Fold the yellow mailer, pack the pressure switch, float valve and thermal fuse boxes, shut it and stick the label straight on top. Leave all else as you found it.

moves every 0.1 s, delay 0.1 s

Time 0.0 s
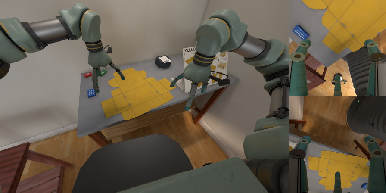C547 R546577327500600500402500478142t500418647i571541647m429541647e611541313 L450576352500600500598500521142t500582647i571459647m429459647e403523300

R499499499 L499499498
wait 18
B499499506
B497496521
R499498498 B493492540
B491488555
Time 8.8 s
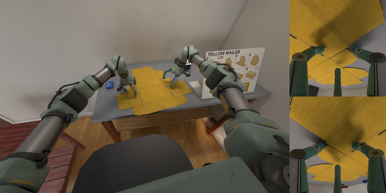C547 R549620406472596507416480449081t500452646i542524646m458524646e580562332 L475620383518596522402520495081t500549647i542476647m458476647e427571311

R499501498
R499502497500500500500 L499501498
R499503497 L499502498t500500499
Rt500498501 L499503499
R499503498 L500502499500500499500
hold
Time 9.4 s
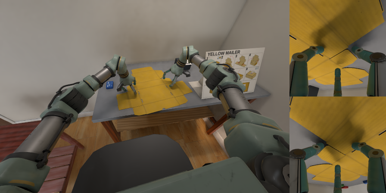C547 R549620406473596508416481449081t500452646i542524646m458524646e580562332 L475620383518596522402519495080t500548646i542476647m458476647e427572311

Lt500501501
hold
Rt500497500 Lt500501501 B499501500
B496507497
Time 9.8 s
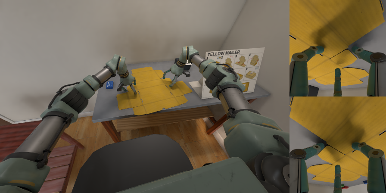C547 R549620407473596508416481449081t500453646i542524646m458524646e579562332 L475620384518596522402519495081t500548646i542476647m458476647e427572311

Rt500496501 Lt500501501 B489519492
B482533486
B475545481
Rt500501501 Lt500504501 B471553477
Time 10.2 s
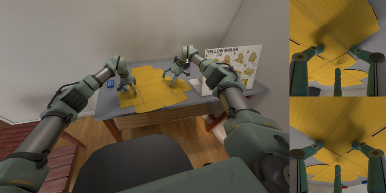C547 R548620406473596509416482448084t500448647i542524646m458524646e579562333 L474620383517596522402519496079t500546646i542476647m458476647e426571311

Lt500505501 B469557476
Rt500503500 L499502498 B469557476
Rt500503500 Lt500505500 B471553477
Rt500504500 B474546479
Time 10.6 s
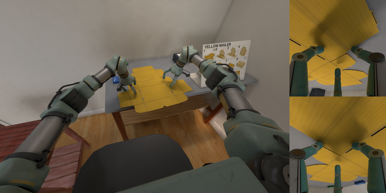C547 R549620407473596509416481448083t500449647i542524646m458524646e580562333 L475620384518596522402520495080t500548647i542476647m458476647e427572312

B480536484
Rt500503500 B487524490
Rt500503500
hold
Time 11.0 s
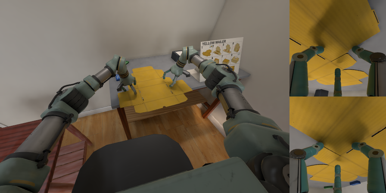C547 R550620407473596509416481449082t500451647i542524646m458524646e581563334 L475620384518596522402520496081t500549647i542476647m458476647e428572313

hold
hold
Lt500499500
Rt500497500
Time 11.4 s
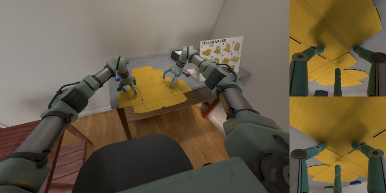C547 R549620407473596508416481449079t500455646i542524646m458524646e579562333 L475620383517596522402519495083t500552647i542476647m458476647e427571311

Rt500496500 Lt500498500
Rt500496501
Lt500498501
Rt500496501
hold
Rt500495501 Lt500497501
R499496499501498500500t500498501i496498500m504498500 L499498499501501500500t500495500i496503499m504503499
R498483502503492499500t500499500 L499493499505506502500t500488494i490506491m510506491
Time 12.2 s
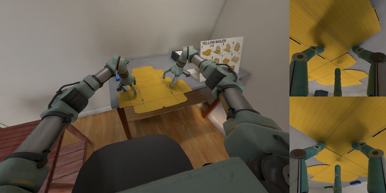C547 R549620407473596508416481449081t500453646i542524646m458524646e580562333 L475620384517596522402519495082t500550647i542476647m458476647e427571312

R496473504505485498500i496498499m504498499 L501487497509511504500t500488492i490506491m510506491e487495498
R489474503506481497500i496498497m504498497 L510485484512515507500t500489489i489506488m511506488e482494497
R482486499505480495500i495497495m505497495 L521488469512515509500t500490492i499501499m501501499e485493498
R478497497504481494500i495497494m505497494 L531493458511515511500t500491498i492505498m508505498e491488500
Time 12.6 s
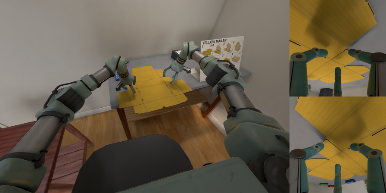C547 R547613408474596509425486435073t500452646i537521645m463521645e577558333 L476617381515594529401513509053t500536638i529483636m471483636e421569309

R478502498503482494500i496497494m504497494 L534495457511515512500t500503502i498501497m502501497e498485502
R478503499504482494500i496498494m504498494 L534495457511515512500t500503499e505477505
R478503499504482494500i496498494m504498494 L534496456510515512500t500502496i500500497m500500497e510471506
R477502498504482494500i496498494m504498494 L534496455510514512500t500496496i499500499m501500499e517469507
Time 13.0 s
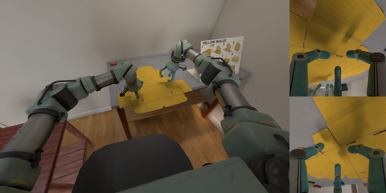C547 R540614408480598508441494419064t500452646i531518637m469518637e571557335 L488615366508591541404496527047t500534636i526485633m474485633e421562311

R477502497504482494500i496498496m504498496 L534496455510514512500t500493498i490506495m510506495e525466508
R477502498504482494500i496497498m504497498 L534497456510514512500t500500501i500500499m500500499e532465507
R477503498504481494500i496498500m504498500 L534501457511513512500t500499499i498501499m502501499e542465507
R477503498503482494500t500490500i496497500m504497500 L536509458511511511500t500501499i505497502m495497502e552476505
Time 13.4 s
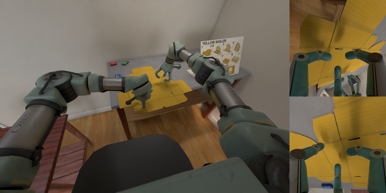C547 R533615408484598509458501409057t500452646i527516633m473516633e566557336 L498614353503587550410480540036t500529634i521488630m479488630e428552313

R477501498504482494500t500487500i496498500m504498500 L536517461510509509500
R477504497504482494500t500486500i496497500m504497500 L525530473507506506500
R478504498504482494500t500490500i496498500m504498500 L511533490503503503500
R477502499503482494500t500491500i496498500m504498500 L496524513
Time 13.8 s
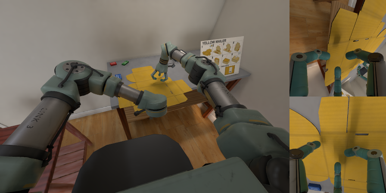C547 R525617409490599510482508402058t500439647i522512633m478512633e557557337 L510621340500580560419464547043t500530632i525485632m474485632e446549314

R477502498503482494500t500492500i496498500m504498500 L490512525
R477502498504482494500t500493500i496498500m504498500 L490501523
R480504497504483495500i496498500m504497500
R487513497503488496500t500497500i496497500m504497500
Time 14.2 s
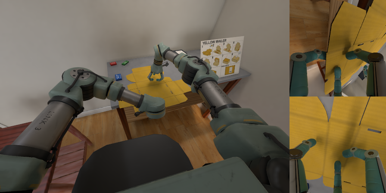C547 R517619409495599512504512401058t500429647i517510633m483510633e550557337 L508626347500580560419464547044t500530632i526485632m474485632e444553314

R494521497501494498500t500498500i496497500m504497500
R498524497t500498500i496497500m505498500
R500519498i495498500m505498500
R499511497t500499500i495498500m505498500
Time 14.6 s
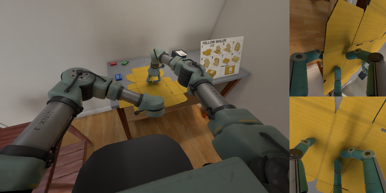C547 R515625409496599513512514402054t500426646i513507633m487507633e547560337 L508626347500580560419464547044t500530632i526485632m474485632e443553314

R500510496i496498500m505497500
Rt500498501i496498501
Ri497498501m504498501
Rt500498501i497499501m503498501
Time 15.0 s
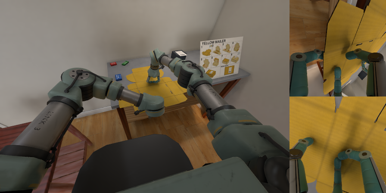C547 R514625410496599516512516402047t500424646i508504631m493504632e548561338 L508626348500580561419464547044t500530632i526485632m474485632e443553316

Rt500498500i497499501m503498501
R501509497t500500501i499501500m501500500
Rt500515504i490496493m510495492 L500500501
Rt500529505i483491484m517491483 L500500502
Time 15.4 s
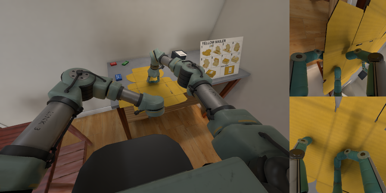C547 R514625410496599515512515402046t500421646i507502632m494503632e548561338 L508626348500580560419464547044t500530632i526485632m474485632e443553316

Rt500538504i478489478m522488477
Rt500536503i479492480m521491479
Rt500534502i480495482m521495481
Rt500532501i479497483m521497483
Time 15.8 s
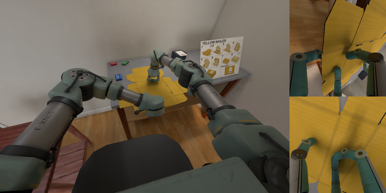C547 R514625412495598519512519403042t500431649i506494628m495493628e549561338 L508626348500580560419464547044t500530632i526485632m474485632e443553315

hold
Rm521498483
R500499499500500500500t500526500m521498482
Ri480498482
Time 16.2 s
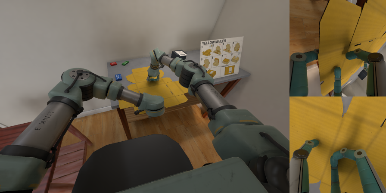C547 R514624412495598520513520403038t500437650i505493628m495493628e550561338 L508626348500580560419464547044t500530632i526485632m474485632e443553315

Rm520498482
Rt500510499
Ri481498482m519498482
R501504493
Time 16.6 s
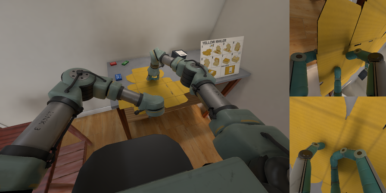C547 R514623413495597522513523403027t500454650i506493628m495492628e551560337 L508626348500580560419464547044t500530632i526485632m474485632e443553314

R502510488493501499500i482498483m518498482 L499498498
R503518482489501499500i483499483m517499483 L499498497e501497501
R503520481488502499500i483499484 L499498497e500496500
Ri484500485 Le500497500
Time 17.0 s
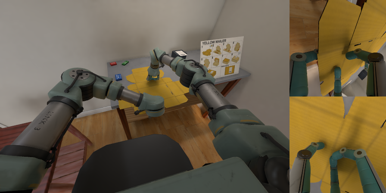C547 R514623412495598519513520403031t500450650i506491627m495491627e550560338 L508626348500580560419464547044t500530632i526485632m474485632e443553315

Rm516500485
R503520489i485500486m515500485
Ri485500486
hold
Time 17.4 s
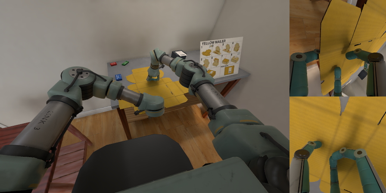C547 R514624411495598518512519402035t500445649i506491626m495491626e550561339 L508626348500580561419464547044t500530632i526485632m474485632e444552316

R503519489491500498500i486500487m514500486
L499489501
Ri487500487 L499473502
Ri487500488m514500487 L499458504
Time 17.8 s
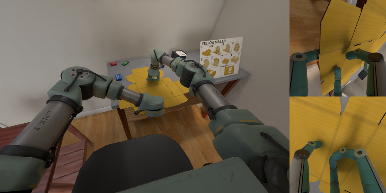C547 R514624411495598518512519403035t500445649i506491625m494491625e550561339 L508626348500580560419464547044t500530632i526485632m474485632e444552316

L499452505
Rm513500488 L497453508
L496454512
L495455516e492471495
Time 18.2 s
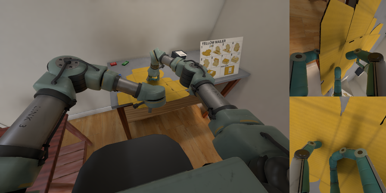C547 R514624411495598518512519403035t500445649i506491624m495491624e550561339 L507611350500580561419464547044t500530632i527485633m474485632e441542315

L494455519e491472494
L493456522i499501500e492475494
L491459525e491479494
L490461529
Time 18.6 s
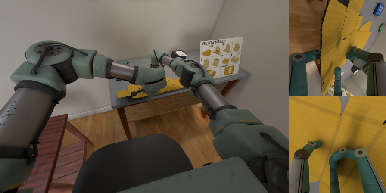C547 R514624411495598518512519403035t500445649i506491624m494491624e550561339 L506595355500580560419464547045t500530632i527484633m474485632e438532313

L490464531
Ri485501489m515500488 L489466534i498502499
Ri484501489m516501489 L489469536i498503499
Ri483501489m517501489 L490476529
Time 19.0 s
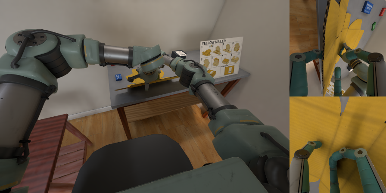C547 R514624411495598518512519403036t500445649i506491624m494490624e550560339 L502582366500580560419464547045t500530633i527484633m474485632e436526311

Ri482501489m518501488 L494487517i498503499
Rm519500487 L501504497i496504499
Ri481500487 L507521478i494507498
Rm520500485 L512537463i493508497
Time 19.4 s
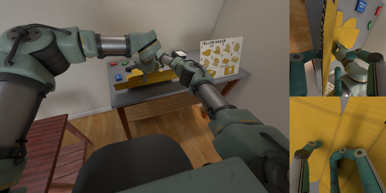C547 R514624411495598518512518402035t500445649i506491626m495491626e550560339 L500577372500580560419464547048t500530633i530481634m474485632e436524311

Ri480500485 L514546456i495505498
L514550458
Rm521500484 L512554463
R503508488i479500484 L510558470i499500499
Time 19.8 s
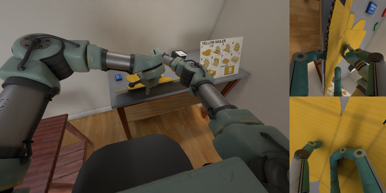C547 R514624411495598518512519403035t500445649i506491627m495491627e550560339 L504591359500579561419464547042t500530633i524488632m474485632e437529312

R504492487490500498500 L508562477i500499500
R511482477487497497500m521499483 L505564483
R520479462485493496500 L503564488i502498501
R527480450484489496500 L501550491i502498501
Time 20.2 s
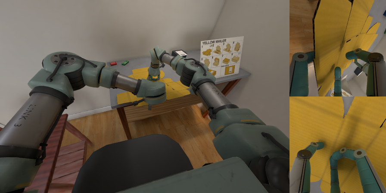C547 R515622407497599512513513402027t500457650i506492627m495491628e551558337 L508612349500580560419464547042t500530633i523487632m474485632e442542314

R530483444484487496500t500501500m520499483 L501528494i502498501
R524494455487489496500t500464497i500511505m499511505 Le503507500
R514509472t500465497 L499500499i501499500
R505523488i501509504m499510504
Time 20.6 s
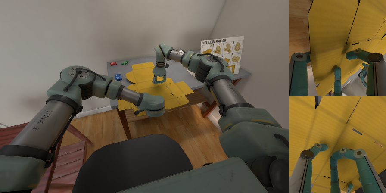C547 R525616390501600496527496404026t500456650i505493628m495492628e566552336 L508625347500580560419464547043t500530633i525485633m474485632e443551314

R501529495t500489498
R500527497499500500500
R501530496
R501531497t500499502i495498495m505498495
